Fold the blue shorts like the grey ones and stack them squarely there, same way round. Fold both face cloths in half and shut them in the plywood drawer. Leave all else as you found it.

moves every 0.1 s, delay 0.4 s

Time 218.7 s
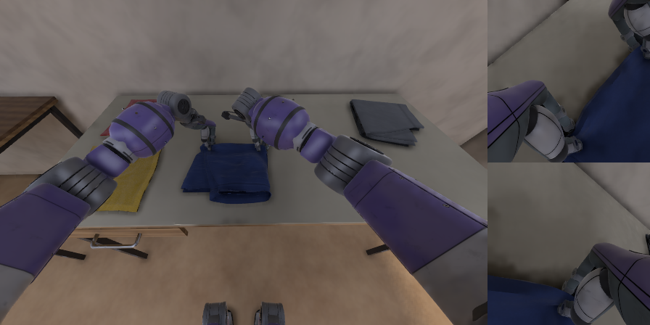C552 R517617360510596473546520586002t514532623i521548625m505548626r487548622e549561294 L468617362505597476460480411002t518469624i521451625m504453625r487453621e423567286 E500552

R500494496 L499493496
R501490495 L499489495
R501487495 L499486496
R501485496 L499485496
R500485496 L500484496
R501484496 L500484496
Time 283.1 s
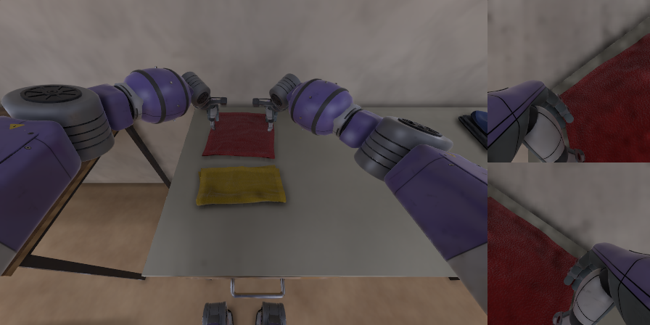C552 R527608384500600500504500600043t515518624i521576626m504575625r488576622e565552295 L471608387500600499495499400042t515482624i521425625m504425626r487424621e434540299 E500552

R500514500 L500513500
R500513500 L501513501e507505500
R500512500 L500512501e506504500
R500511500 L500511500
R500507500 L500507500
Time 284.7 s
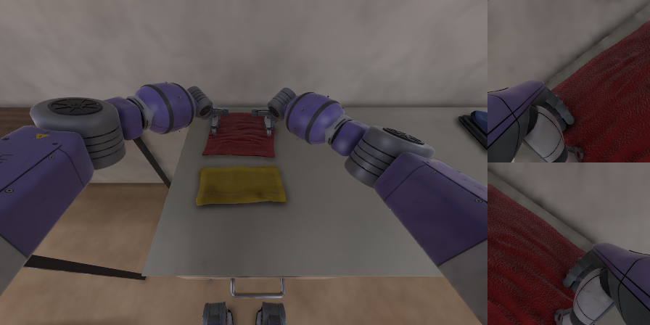C552 R527617384500600501505499600034t514522624i521571626m504571625r488571622e562556294 L471617387500600501495501400035t515478625i521429625m504430625r487429621e437545299 E500552

Rt500506500i500494500m500495500r500494500 Lt500494500i500505500m500505500r500504500
Rt500506500i500493500m500495500r500494500 Lt500494500i500505500m500505500r500504500
Rt500506500i500493500m500495500r500494500 Lt500494500i500505500m500505500r500504500
Rt500507499i500493499m500495500r500494500 Lt500493500i500506500m500505500r500504500
Rt500507499i500492499m500495500r500494499 Lt500493500i500507500m500506500r500504500
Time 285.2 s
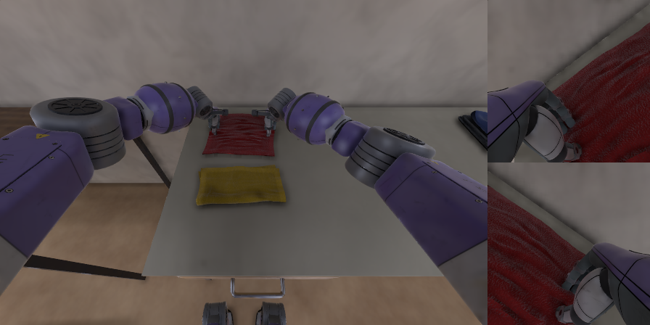C552 R527617384500600501505499600021t515527625i521562626m504563625r488561622e563556294 L471617387500600501495501400023t515473625i521434625m504437625r487435621e437545299 E500552

Rt500507499i500493499m500495500r500494499 Lt500493499i500507499m500506499r500504500
Rt500506500i500494499m500495500r500494500 Lt500493499i500508499m500506499r500505500
Rt500506500i500494499m500494500 Lt500495499i500508499m500506500r500505500
Rt500502499m500494499r500498500 Lt500497499i500503499m500505500r500505500
Rt500506499i500496499m500498499 Lm500507499r500505500
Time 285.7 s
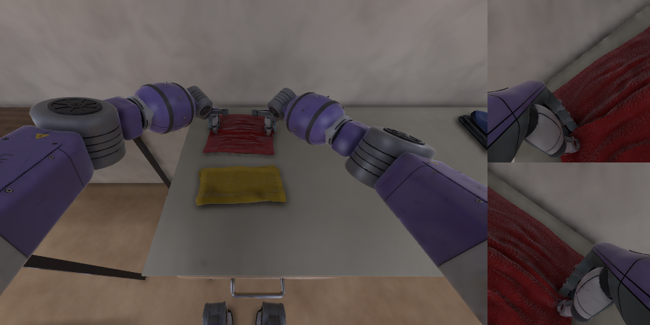C552 R527617384500600501505499600006t515534625i521553626m504555625r488552622e563556294 L471617387500600501495501400009t515466625i521441626m504444626r487441621e437545299 E500552

Rt502522493i498488496m500494497 Lt501487496i500509497m501504498r500506500
Rt504537484i497481491m501491495 Lt503471489i499518494m501507496
Rt506545475i497473486m501487493 Lt505458479i498525489m501511493
Lt505457475i498524487m501512492
Li497524487m502512492
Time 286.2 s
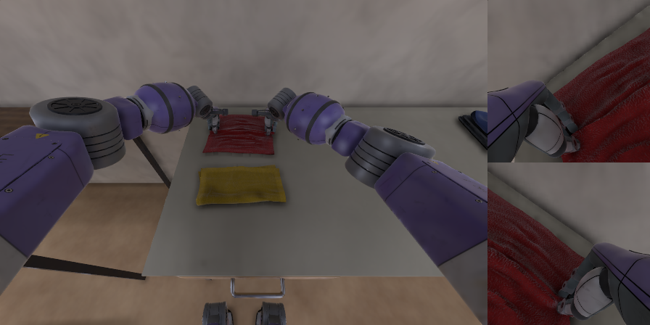C552 R527617384500600501505499600002t515534626i522550626m504551626r488547622e563556294 L471617387500600501495501400005t515466625i521444626m503449626r487449622e437545299 E500552

Lt505458476m503511494
Li498525487
R501502500t505543475 L499503500
R501497500i496473485 L500497500t505457475i497526487m502512493
R500490500 L499491499
R500485499 L499486499t505458476
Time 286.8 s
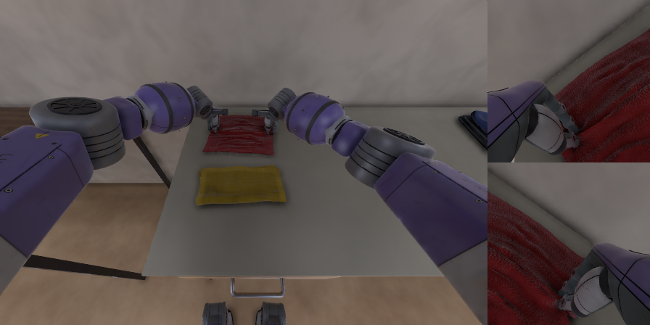C552 R527617384500600501505499600000t516537625i521551626m508550626r488547622e563556294 L471617387500600501495501400000t516462625i522447626m502451625r487453621e437545299 E500552

R500483499499500500500e506488502 L499484498
R501483498e506489502 L500483498
R501482498 L500483497499500500500
R500483497 L499482497
R500483497 L500482497
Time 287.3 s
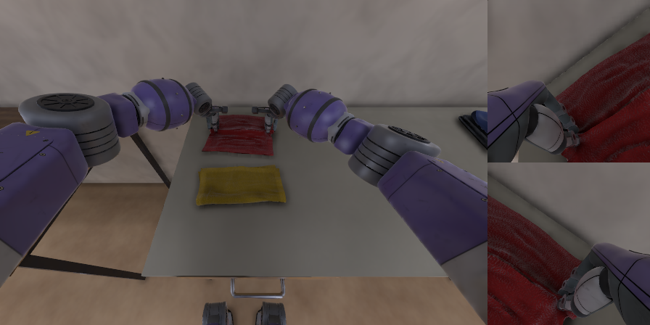C552 R527613384500600501505499600000t516538625i522551626m508550626r488547622e564555294 L471613386500600501495501400000t517461625i522447626m507451625r487453621e435542299 E500552

R501482496501500500500 L500482496501500500500
R501482495503499500500 L500482494503499500500
R500482494504499500500 L499482493504499500500e485485496
R500482493504500500500 L499482492504500500500
R500481492504500500500 L500482491504500499500
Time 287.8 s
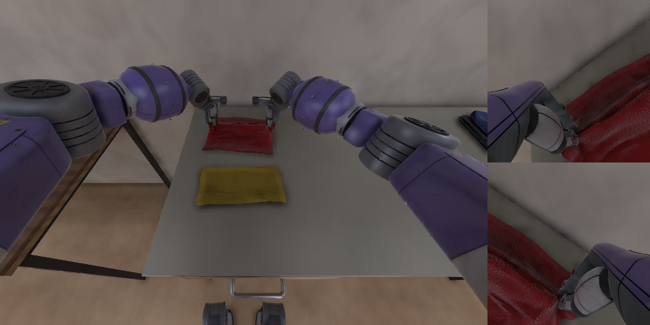C552 R527605383500600500505500600000t516538625i522551626m508550626r488547622e568551295 L471605385500600500495500400000t517460625i522447626m507451625r487453621e431537298 E500552

R500482491504500500500 L500483490503500499500
R501482489504499500500 L500481489504499500500
R500483488504499500500e514493497 L500483488504499500500
R500484488504500500500m497487492 L500483487504500500500
R500484486505500500500 L500484485505500500500
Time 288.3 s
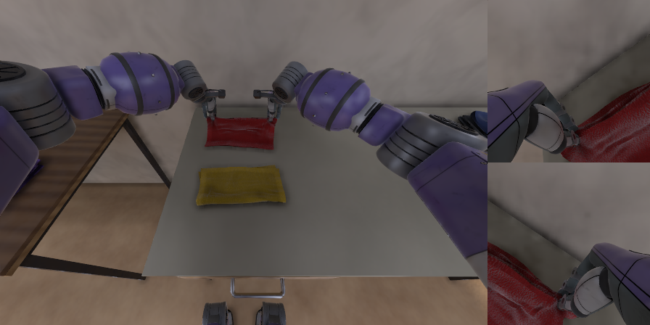C552 R527595380500600507504493600000t516538625i522551626m508551626r488547622e574549293 L471595382500600507496507400000t517460625i522447626m507451625r487453621e423531297 E500552

R500487484506499500500 L500487483506499500500
R501489482507499500500 L500490481507499500500e483495490
R501492481507499500500 L500492480507500500500e485497491
R501494481507499500500 L500494479507500500500e486499491
R500495481507499499500 L500495479508499500500
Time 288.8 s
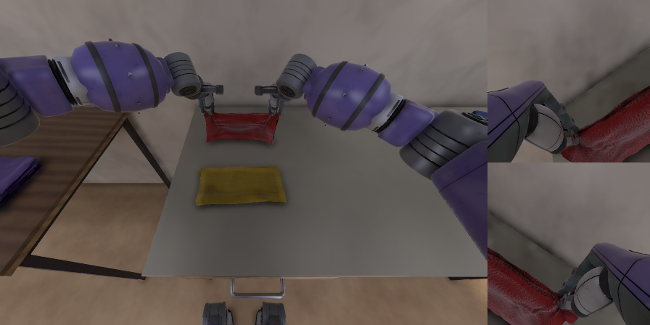C552 R527586374500599515504485599000t515538625i522551626m504550625r488547622e582546290 L471586376501599515497515401000t517460625i522447626m507451625r487453621e415527293 E500552

R500496482507500499500 L500496479508499500500
R500498482507500500500 L500498480507499500500
R500499482507499500500 L500499481506499500500
R501500482506499500500 L500500480505500500500
R501500483504499500500 L500500481504500500500
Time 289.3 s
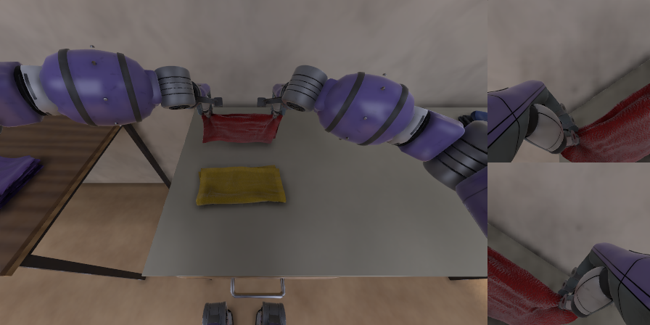C552 R527582365500596528502472596000t515539625i522551626m503549625r488547622e590548285 L471582366501596529498529404000t517460625i522447626m507451625r487453621e407526288 E500552

R500502484503500500500 L499501482504499500500e494503495
R500502484503500500500 L499502483503499500500e495500496
R500503484503499500500 L500503483503499500500
R500503485503499500500e507501494 L500503484503499500500
R500504485503499500500 L500505484503499501500
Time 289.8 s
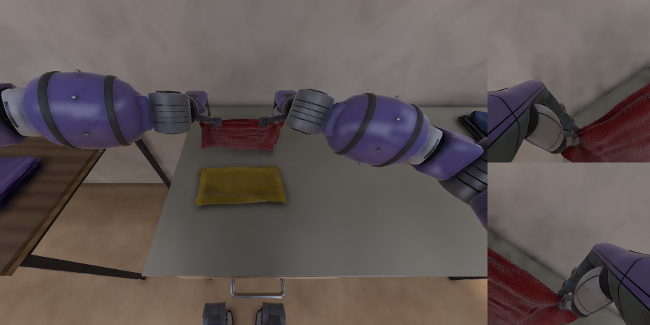C552 R527581356500592539501461592000t515539625i522551626m503549625r488547622e595551280 L471581356501592539499539408000t517460625i522446626m507451625r487453621e402529284 E500552

R500504486 L500505485502500501500
R500503491501500500500 L500503490501500500500
hold
hold
hold
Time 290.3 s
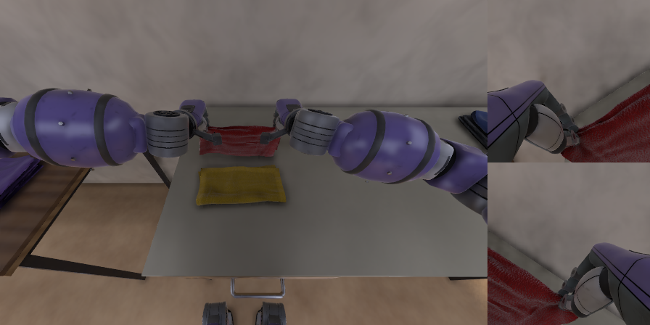C552 R527582348500590544500456590000t515539625i522551626m503549625r488547622e599552277 L470582347500590544501544410000t517460624i522446626m507451625r487453621e400531282 E500552

hold
hold
hold
hold
hold
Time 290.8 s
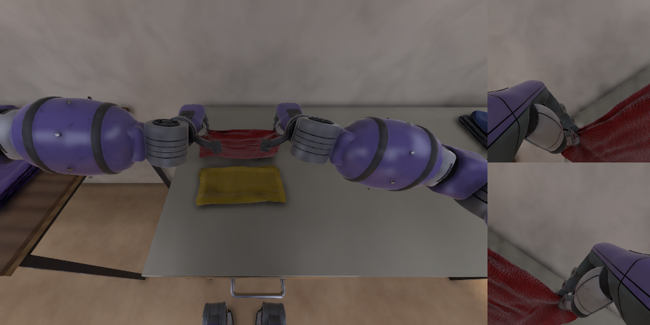C552 R527582346499589545500455589000t515539625i522551626m503549625r488547622e599553276 L470582345500589545501545411000t517460624i522446626m507451625r487453621e399532282 E500552

hold
hold
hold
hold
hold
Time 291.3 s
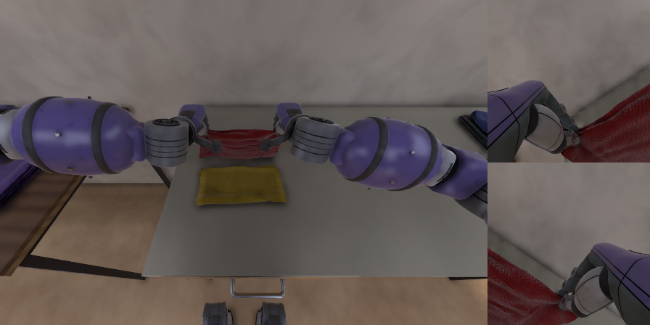C552 R527582346500589545500455589000t515539625i522551626m503549625r488547622e599553276 L471582345500589545501545411000t517460624i522446626m507451625r487453621e399532282 E500552

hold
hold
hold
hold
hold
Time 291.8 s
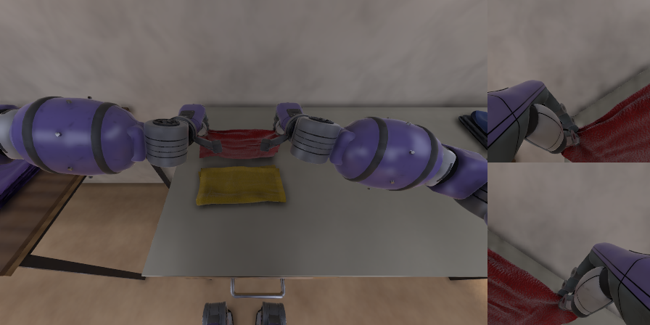C552 R527582346499589545500455589000t515539625i522551626m503549625r488547622e599553276 L471582345500589545501545411000t517460624i522446626m507451625r487453621e399532282 E500552

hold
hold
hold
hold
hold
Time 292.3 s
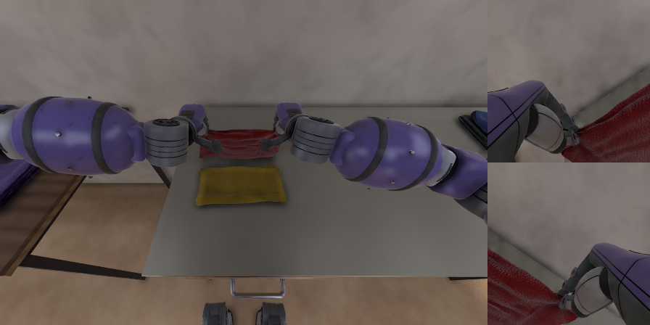C552 R527582346499589545500455589000t515539625i522551626m503549625r488547622e599553276 L471582345500589545501545411000t517460624i522446626m507451625r487453621e399532282 E500552

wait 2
R501503496 L500503496
R501506492500499500500 L500505492
R500507490 L500507490500499500500
R500507491 L499507490
R500507491 L499507490
R500507491500499500500 L500507490
R500508490 L500508489500499500500e502502501
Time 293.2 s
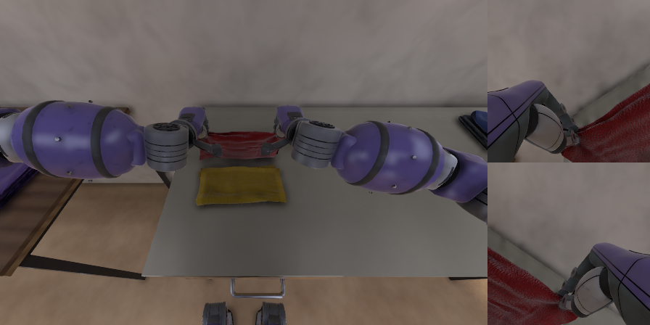C552 R527584344499589545499455589000t515539625i522551626m503549625r488547622e600554275 L471584343500589545501545411000t517460624i522446626m507451625r487453621e399533282 E500552

R500508489 L500508489e502502501
R501508489 L500508490
R500508489 L499509489
R500508489 L500508489
R500509489499500499500 L500509488499500500500
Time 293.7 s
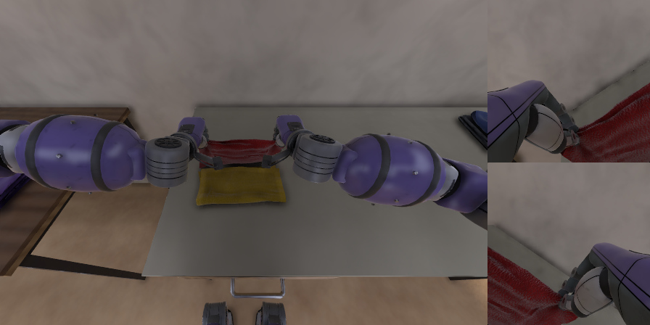C552 R527588339499589545498455589000t515539625i522551626m503549625r488547622e601556272 L470588337499589545502545411000t517460624i522446626m507451625r487453621e399535281 E500552

R500510488 L500509489
R500509488e502502497 L500510488
R500509488 L500509488499500500500
R500509488499500500500 L499509488
R500510488498500500500 L499510488499500500500
